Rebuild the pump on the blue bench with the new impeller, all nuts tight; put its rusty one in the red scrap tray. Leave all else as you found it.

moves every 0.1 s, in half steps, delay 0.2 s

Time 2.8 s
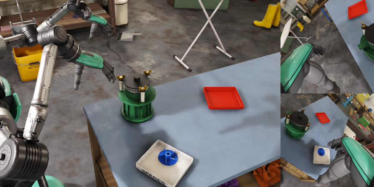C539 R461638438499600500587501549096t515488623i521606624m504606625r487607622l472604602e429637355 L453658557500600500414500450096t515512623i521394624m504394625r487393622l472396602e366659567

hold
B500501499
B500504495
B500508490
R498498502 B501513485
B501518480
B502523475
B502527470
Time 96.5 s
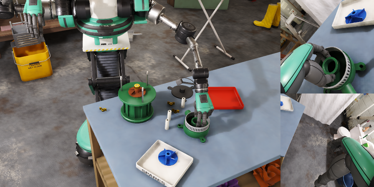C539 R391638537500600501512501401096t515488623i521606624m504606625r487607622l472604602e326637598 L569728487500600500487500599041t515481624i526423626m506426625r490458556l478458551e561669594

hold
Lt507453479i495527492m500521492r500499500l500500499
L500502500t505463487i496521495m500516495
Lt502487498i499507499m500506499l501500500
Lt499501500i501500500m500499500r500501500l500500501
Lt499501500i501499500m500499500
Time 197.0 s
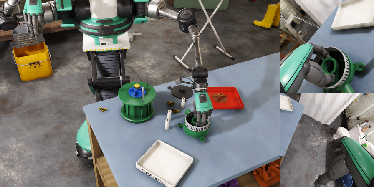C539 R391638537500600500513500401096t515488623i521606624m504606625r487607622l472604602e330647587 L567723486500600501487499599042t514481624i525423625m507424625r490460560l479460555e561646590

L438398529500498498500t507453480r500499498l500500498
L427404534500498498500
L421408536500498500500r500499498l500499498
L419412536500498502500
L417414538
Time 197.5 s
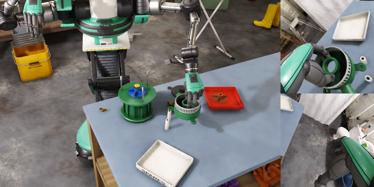C539 R391638537500600500513500401096t515488623i521606624m504606625r487607622l472604602e330647587 L552699493501600500485500599042t514481624i525423625m507425625r490459557l479459552e567634599

L415416538502498500500m498523491r499498499
L413420539502496500500e494466506
L409424539e490462503
L407428541e486458501
L402438545502498500500
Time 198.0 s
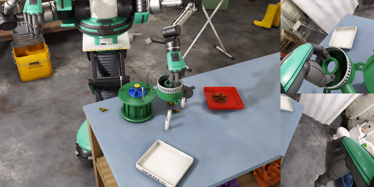C539 R391638537500600500513500401096t515488623i521606624m504606625r487607622l472604602e330647587 L531679503500600499483501598041t515481624i525423625m505426625r490457556l478458551e566626603

L398450546
L398476546500498500500
L402500543
L417516538e476482476
L438518529e478486478
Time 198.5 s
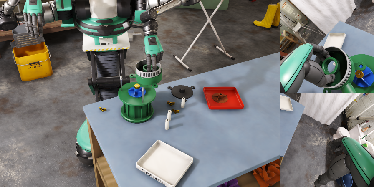C539 R391638537500600500513500401096t515488623i521606624m504606625r487607622l472604602e330647587 L506671514501600499481501598041t515481624i525423625m505426625r490457556l478458551e562619599

L463512517502498500500e487490487
L483506509e494496494
Le498498498
hold
hold
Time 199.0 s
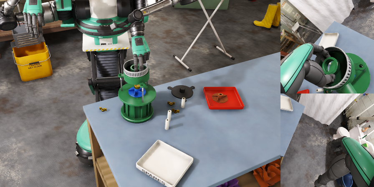C539 R391638537500600500513500401096t515488623i521606624m504606625r487607622l472604602e330647587 L497674518501600500480500598041t515481624i525423625m505426625r490457556l478458551e558617596

L500496500500500502500
L504498498500500506500
L508502497499500510500
L508506499499500508500t507453480i496527493m501522492
L502506500
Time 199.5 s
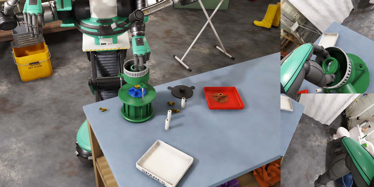C539 R391638537500600500513500401096t515488623i521606624m504606625r487607622l472604602e330647587 L498674518497600500480499598041t515481624i525423625m505426625r490457556l478458551e560618597

L498508500
L498508500
hold
hold
hold
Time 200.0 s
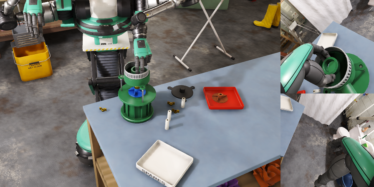C539 R391638537500600500513500401096t515488623i521606624m504606625r487607622l472604602e330647587 L498677517496600500480499598042t515481624i524423625m506426625r490457556l478458551e560619597

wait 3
L498496502
hold
hold
L500496500
hold
L500500500
L500514502
L500530502
L500544502e500510494
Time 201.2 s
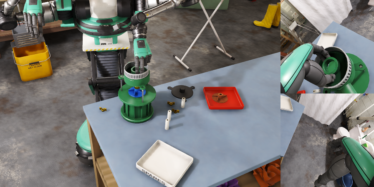C539 R391638537500600500513500401096t515488623i521606624m504606625r487607622l472604602e330647587 L498677517496600500480499598042t515481624i524423625m506426625r490457556l478458551e560620597

L500552502500500502500e499512492
L500554502
L500552500
L500544502
L500534502
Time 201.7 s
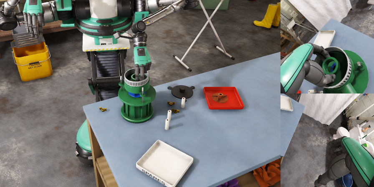C539 R391638537500600500513500401096t515488623i521606624m504606625r487607622l472604602e330647587 L498689518495600500481499598042t516481624i524423625m506426625r490457556l478458551e561623595

L500522502
L500514502
L498506502
hold
hold
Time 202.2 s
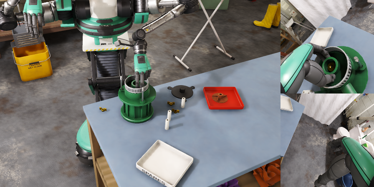C539 R391638537500600500513500401096t515488623i521606624m504606625r487607622l472604602e330647587 L498696518495600500480499598042t515481624i524423625m506426625r490457556l478458551e561626594

hold
L500498500
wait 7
Lt504465489i498519496m500515496
Lt501489498i499506499m500505499
Lt500501500i500499500m500499500
Lt500501500i500499500m500499500
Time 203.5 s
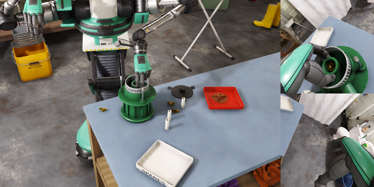C539 R391638537500600500513500401096t515488623i521606624m504606625r487607622l472604602e330647587 L498696518495600500480499598043t515482624i524423625m506425625r490457556l478458551e561626594

Lt500501500i500498500m500498500
Lt500501500i500498500m500498500
Lt500506500i499494500m500494500r500501502l500501501
Lt500507500i499494500m500492500r500501504l500501504
Lt500504500i500497500m500492500l500501503
Lt500500499i500501500m500493500r500501506l501501505
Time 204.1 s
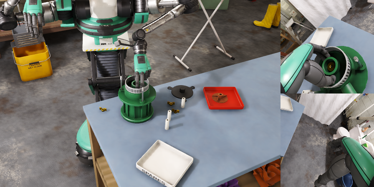C539 R391638537500600500513500401096t515488623i521606624m504606625r487607622l472604602e330647587 L498696518495600500480499598056t515488625i524416625m506420625r490458558l478459552e561626594

L502496498t500499500i500503500m500498500r500501507l501501506
L500482498t500494500m500502500r500501505l501501504
L502466498t501487499i499505500m500506499r500501500l501500500
L506450498t500501500i500501500m500501500r500500501l500500501
L514442495t500505500r500500501l500500501
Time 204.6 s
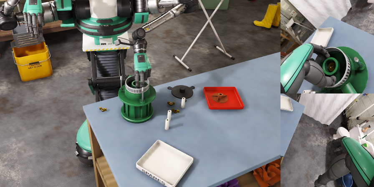C539 R391638537500600500513500401096t515488623i521606624m504606625r487607622l472604602e330647587 L498693518495600500480499598049t515483624i524418625m506420625r490460565l479461559e561625594

L535444487
L554454480e516492529
L554466480m500499500
L541476485
L521488494
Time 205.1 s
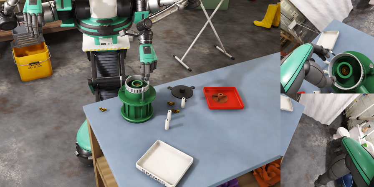C539 R391638537500600500513500401096t515488623i521606624m504606625r487607622l472604602e330647587 L507681514495600500480499598054t515488624i524419625m506419625r490460566l479461560e564623600

hold
hold
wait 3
L500500500
hold
hold
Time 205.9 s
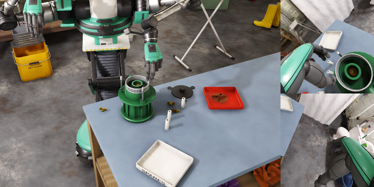C539 R391638537500600500513500401096t515488623i521606624m504606625r487607622l472604602e330647587 L510679513495600500480499598054t515488624i524419625m506418625r490460566l479461560e565623601

L500500500
Lt500503501i499496501m499506498
Lt500511501i497487501m499522487
Lt500519500i494481499m499533469
Lt500520498i494482497m500529456
Li494489497m501515465
hold
Li499498500m501501494
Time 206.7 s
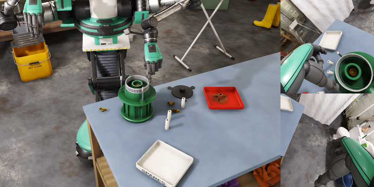C539 R391638537500600500513500401096t515488623i521606624m504606625r487607622l472604602e330647587 L510679513495600500480499598069t515510624i516396624m506456581r490460566l479461560e565623601

Lm500500498
hold
L502502500500502500500t500493501i500509502
L512516497500510498500t500488501i499515502
L523534492500520498500t500485501i499516501
L535552489500530498500t500488500i500512500
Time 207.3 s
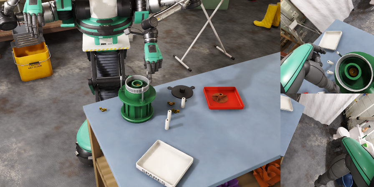C539 R391638537500600500513500401096t515488623i521606624m504606625r487607622l472604602e330647587 L510680513495600500483499599060t515505624i515403625m506457575r490460566l479461560e565624601

L543560485500536500500t500488500i500511500
L545566485500538498500t500487500i500512500
L545566485500538498500t500487500i500512500
L543566485498540498500t500489500i500512500e508526505
L543564485498540498500t500491500i500505500
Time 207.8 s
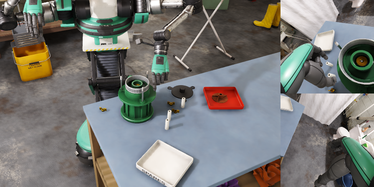C539 R391638537500600500513500401096t515488623i521606624m504606625r487607622l472604602e330647587 L520696510497600502513499599030t515485624i515423626m506457574r490460566l479461560e569633604

L545564485498540498500t500493500i500505500
L545566485498538498500t501491498i502513497m500500499r500500499l500500499
L545566485498540500500t501500500i500503500m500499500r500500501l501500500
L541562485498538500500t501494499i501507499m500500499r500500499
L535554487498534498500t500502501i499495501m500500501r500500501
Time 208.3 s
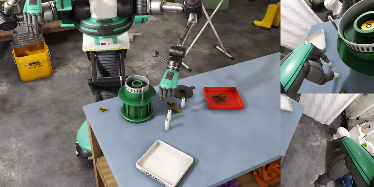C539 R391638537500600500513500401096t515488623i521606624m504606625r487607622l472604602e330647587 L532712506499600501545499589011t516473624i516436624m506456574r490460566l479461559e569641602

L527540490498526498500
L514522495498516500500
L506508498498506500500
hold
hold
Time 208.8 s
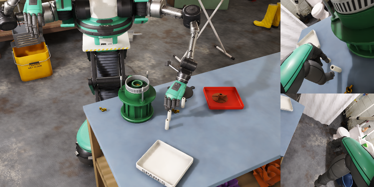C539 R391638537500600500513500401096t515488623i521606624m504606625r487607622l472604602e330647587 L538721503500600500561500579015t515474624i515432625m506456575r490460566l479461560e568648599

hold
L500514500
L500530500
L500538502
L500532500500498500500e495506492
L500520500
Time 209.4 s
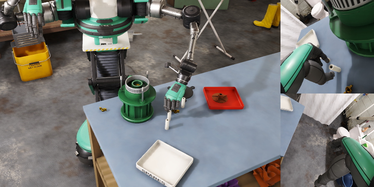C539 R391638537500600500513500401096t515488623i521606624m504606625r487607622l472604602e330647587 L538725503500600500561500579015t515474624i515432625m506456575r490460566l479461560e567650598

hold
hold
hold
hold
hold
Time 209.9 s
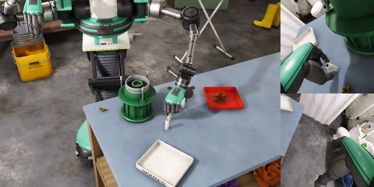C539 R391638537500600500513500401096t515488623i521606624m504606625r487607622l472604602e330647587 L538728503500600500560500580015t515474624i515432625m506456575r490460566l479461560e567650598

Lt500494500i500504500
hold
Lt500494500i500504500
Lt500495500i500504500
Lt499496500i500504500
Lt499495500i500505500
Lt500498499i500502499
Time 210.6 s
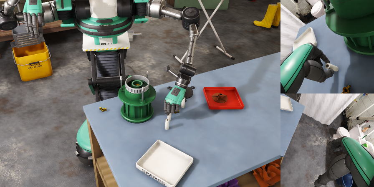C539 R391638537500600500513500401096t515488623i521606624m504606625r487607622l472604602e330647587 L538728503500600500560500580005t515467625i516437626m506456575r490460566l479461560e567650598

Lt501493497i501507497m500500498r500500498l500500499
Lt502488496i502512496m500500497r500500497l500500497
Lt502486495i502513496m500500497r500500497
L500490500m500500497r500500497l501500497
L500470500m500500497r500500497
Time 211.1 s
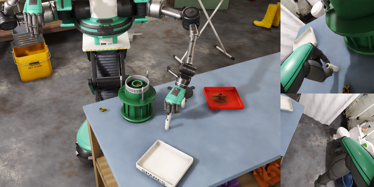C539 R391638537500600500513500401096t515488623i521606624m504606625r487607622l472604602e330647587 L538728503500600500560500580002t516465624i516439625m506456572r490460564l479461557e567650598

L494444502i502513496m500500497r500500497l501500498
L483424507500498500500t501488496m500500497r500500497l500500498
L473408510500496500500
L467400511500494500500m500500497r500499497l500500498e508454521
L463396511
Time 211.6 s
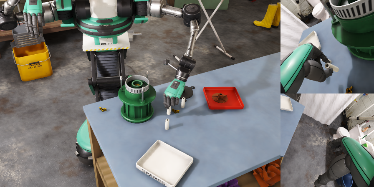C539 R391638537500600500513500401096t515488623i521606624m504606625r487607622l472604602e330647587 L535714504500600500559500581002t516465624i516439625m506456568r490460560l479461554e569644601

L461396511500496500500m500500497r500499498l500499498
L457398513500496500500
L451402516500494500500m500499497r499499499
L440410519e494460504
L428422523502496500500r500499499l500499499
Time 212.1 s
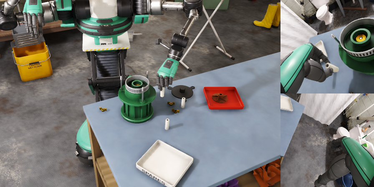C539 R391638537500600500513500401096t515488623i521606624m504606625r487607622l472604602e330647587 L525689508500600499556501583002t516465624i516439625m506456564r490459557l479460552e570635605

L416436526502496500500
L406454527500494500500
L400472528500494500500r500499499l500499500
L395488532e476468476
L397494532500496500500e470466472
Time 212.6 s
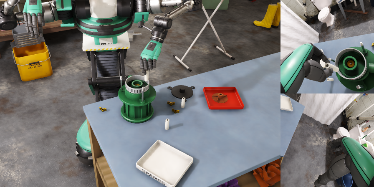C539 R391638537500600500513500401096t515488623i521606624m504606625r487607622l472604602e330646587 L503674514500600500552500586003t516465624i516439625m506455563r490458556l478458551e566626602

L401498530500496500500e466466469
L416498526500496502500e468472471
L436500519
L463502513
L486500505
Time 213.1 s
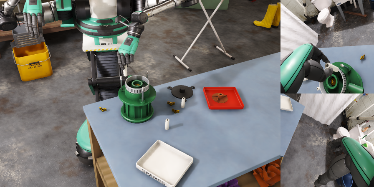C539 R391638537500600500513500401096t515488623i521606624m504606625r487607622l472604602e330647587 L481674521500600500549500587003t516465624i516439625m506455563r490457556l478458551e559619595

hold
hold
L500498500500498500500
hold
L498502500498500500500
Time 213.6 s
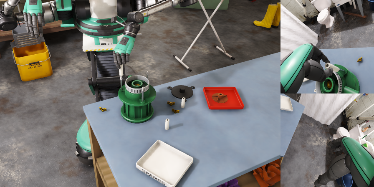C539 R391638537500600500513500401096t515488623i521606624m504606625r487607622l472604602e330647587 L479674522500600500549500587003t516465624i516439625m506455563r490457556l478458551e558618595

L498508498494500502500
L498510498
L500510500
L500508500
L500508500
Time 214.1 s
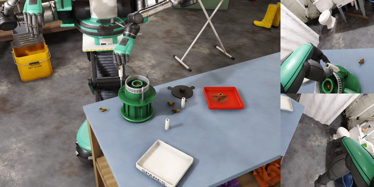C539 R391638537500600500513500401096t515488623i521606624m504606625r487607622l472604602e330647587 L478675521499600497549503587003t516465624i516439625m506455563r490457556l478458551e558619595

L500506500
hold
hold
hold
L500516500
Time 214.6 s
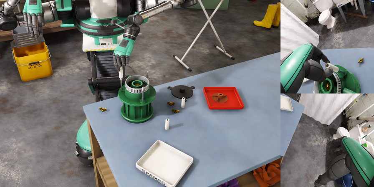C539 R391638537500600500513500401096t515488623i521606624m504606625r487607622l472604602e330647587 L478677521499600497549503587003t516465624i516439625m506455563r490457556l478458551e558620594

L500536500
L500552502e499510492
L500556502
L500554500
L500550500
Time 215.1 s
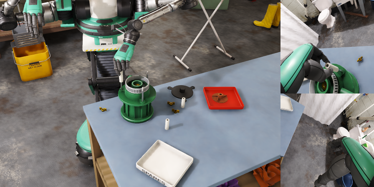C539 R391638537500600500513500401096t515488623i521606624m504606625r487607622l472604602e330647587 L478685521499600497548503587003t516464624i516439625m506455563r490457556l478458551e558622593

L500538502
L500524502
L500512502
hold
hold
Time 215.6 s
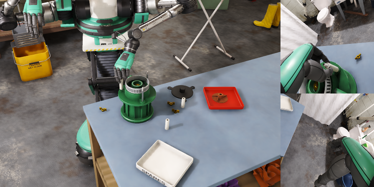C539 R391638537500600500513500401096t515488623i521606624m504606625r487607622l472604602e330647587 L478694521499600497548503587003t515464624i516439625m506455563r490457556l478458551e558625591

Li502514495
hold
Lt500494499i501507498
Lt500499500i500500501
Lt500501500i500499500
Lt500502500i500499500
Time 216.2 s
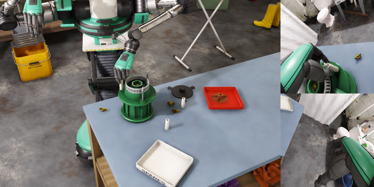C539 R391638537500600500513500401096t515488623i521606624m504606625r487607622l472604602e330647587 L478694521499600497548503587004t515465624i515438626m506455563r490457556l478458551e558625591

Li500499499
Lt500503500i500498500
Lt500506500i500495500m500501504r500500503l501502502
Lt501506500i500496500r500501503l500501503
Li500498500m500501508r500502507l501502506
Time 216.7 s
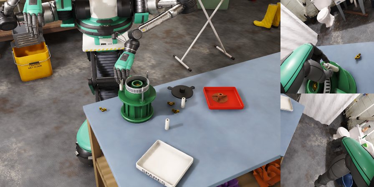C539 R391638537500600500513500401096t515488623i521606624m504606625r487607622l472604602e330647587 L478694521499600497548503587009t515469624i515434626m506455563r490457556l478458551e558625591

Lt500503500m500500505r500501504l500501504
L500488500m500499504
L500470500m500500502r500500502l500500502
L504450500500496500500m500500502e501480512
L512440501500490500500m500500502r500500502e503474518
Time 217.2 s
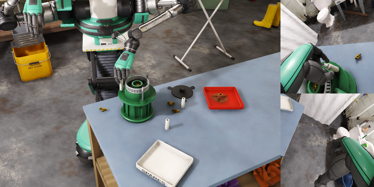C539 R391638537500600500513500401096t515488623i521606624m504606625r487607622l472604602e330647587 L478692521499600497548503587015t515474624i515432626m506456571r490459562l478460557e558624591

L534442503500484500500m500500502r500500502l501500501e514478531
L564454507500478500500
L590470509502474500500m500500501l500500501
L605488512502472498500r500501501l500501501
L610504510502472498500
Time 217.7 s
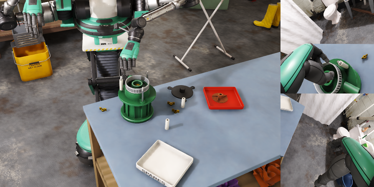C539 R391638537501600500513500401096t515488623i521606624m504606625r487607622l472604602e330647587 L490680522499600497535503594015t515474624i515432626m507456574r490459565l479460559e564622601

L610518510502470500500e537532563
L606530510502470500500e532534559
L602540510500470498500
L598552510500470498500
L594562509502470500500
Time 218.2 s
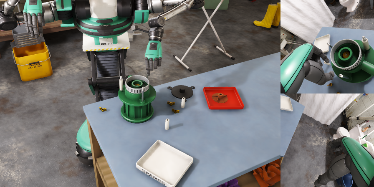C539 R391638537500600500513500401096t515488623i521606624m504606625r487607622l472604602e330647587 L517685525500600498510502599015t515474624i515432626m507456574r490460566l479461560e573631616

L590568509502470500500
Re500500502 L584572508502472498500e511546533
L582576508500472498500
L580578508500470500500
L578576508500470500500
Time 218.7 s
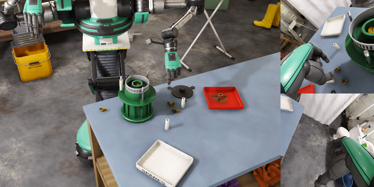C539 R391638537500600500513500401096t515488623i521606624m504606625r487607622l472604602e330647587 L539702527500600500484500599015t515474624i515432626m507456574r490460566l479461560e577642625

L572574508500472500500
L562564507500476500500
L546546504500482500500
L528526502500490498500
L512512503
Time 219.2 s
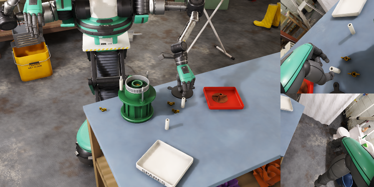C539 R391638537500600500513500401096t515488623i521606624m504606625r487607622l472604602e330647587 L556719529500600500463500593015t515474624i515432626m507456574r490460566l479461560e577646628

hold
L500500500500500500500
hold
L498502500
L496514500
L496530498500500502500
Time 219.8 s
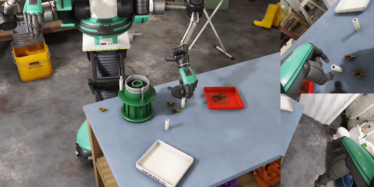C539 R391638537500600500513500401096t515488623i521606624m504606625r487607622l472604602e330647587 L558721529500600500461500592015t515474624i515432626m507456574r490460566l479461560e577646627

L498538498
L500536500
L500522500
hold
hold
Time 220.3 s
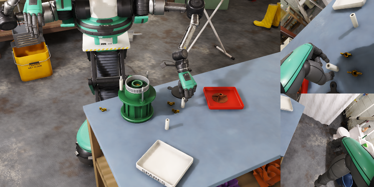C539 R391638537500600500513500401096t515488623i521606624m504606625r487607622l472604602e330647587 L557729529500600500461500592015t515474624i515432626m507456574r490460566l479461560e577647625

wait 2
Lt500498500i500504500
Lt500496500i500506500
Lt500496500i500506500
Lt500496500i500506500
Lt500497500i501506500
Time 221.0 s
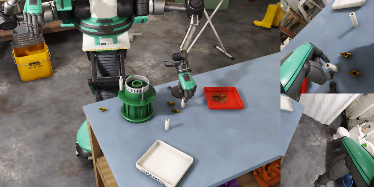C539 R391638537500600500513500401096t515488623i521606624m504606625r487607622l472604602e330647587 L557728528500600500461500592009t515471624i515437626m507456574r490460566l479461560e577647624

Lt500497500i501506500
Lt500501500i500503499
Lt501494498i501507497r500500499l500499499
Lt501488497i502511496m500500497r500500497l501500497
Lt501484495i502513495l501500497
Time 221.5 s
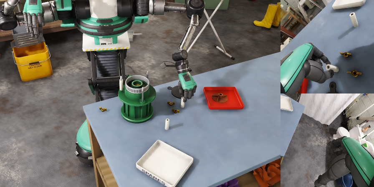C539 R391638537500600500513500401096t515488623i521606624m504606625r487607622l472604602e330647587 L557728528500600500461500592006t515470624i516442625m507456574r490460566l479461559e577647624

L498496500m500500497r500500497l501500497
L498480500i502514495m500500497r500500497l501500497
L494458502t502487496m500500497
L482436503500496500500m500500497r500500497l500500498
L464420503500494500500
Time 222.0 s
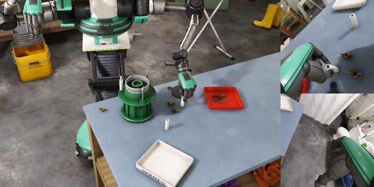C539 R391638537500600500513500401096t515488623i521606624m504606625r487607622l472604602e330647587 L557725529500600500461500592004t515468624i516442625m507456569r491460561l480461555e577647626

L448408504500492498500m500500497r499500497l500499498
L438402503500490498500
L431400505500490500500
L429400505502490500500m500500497r500499499l500499499
L427402504502490500500
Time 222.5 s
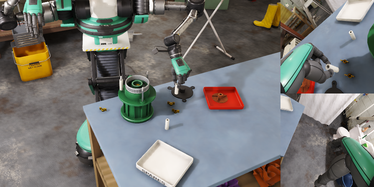C539 R391638537500600500513500401096t515488623i521606624m504606625r487607622l472604602e330647587 L544702530500600499455501589004t515468624i516442625m507456566r490460558l479460552e577643625

L425404504502490500500
L419408506500490500500m500499499r500499499l500499499
L415414505500490500500e473446440
L417436506500492500500
L421460506502492500500r500498499
